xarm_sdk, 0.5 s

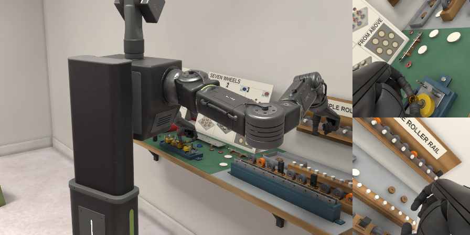R 330 -532 224, 0 0 -100, 91 -42 0, 12, tips 14 22 91, 14 57 92, 6 36 62, -8 34 55, -18 33 50. L 439 40 57, 2 -2 -100, -77 64 -3, 5, tips 14 -25 91, 16 -48 92, 5 -38 55, -9 -35 50, -18 -34 45. Base. Camera -1005 -880 640, 80 54 -27, 56 -83 1
right.set_servo_cartesian([330.1, -532.1, 223.5, 180.0, 0.3, 64.9])
right.set_gripper_position(130)
right.move_thumb(13.9, 21.6, 90.9)
right.move_index(14.2, 56.6, 92.0)
right.move_middle(5.6, 36.3, 62.2)
right.move_ring(-8.3, 33.6, 55.4)
right.move_little(-17.9, 32.7, 49.8)
left.set_servo_cartesian([439.5, 40.3, 57.1, -178.2, 0.0, -129.7])
left.set_gripper_position(51)
left.move_thumb(14.0, -25.3, 91.2)
left.move_index(15.7, -47.9, 91.7)
left.move_middle(5.4, -37.5, 55.4)
left.move_ring(-8.9, -34.9, 49.7)
left.move_little(-18.4, -34.3, 44.9)
base.move(0.0, 0.0, 0.0)

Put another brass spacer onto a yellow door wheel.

right.set_servo_cartesian([330.2, -532.4, 223.4, 180.0, 0.2, 64.9])
right.move_index(14.1, 56.6, 92.0)
right.move_middle(5.6, 36.4, 61.7)
right.move_ring(-8.4, 33.6, 55.5)
right.move_little(-17.3, 32.4, 49.6)
left.set_servo_cartesian([439.7, 39.7, 41.0, -178.2, 0.0, -129.7])
left.set_gripper_position(0)
left.move_thumb(14.4, -29.0, 90.1)
left.move_index(15.7, -44.6, 90.1)
left.move_middle(5.4, -37.1, 55.8)
left.move_ring(-8.5, -34.5, 50.0)
left.move_little(-18.2, -34.3, 44.8)
base.move(0.0, 0.1, 0.0)
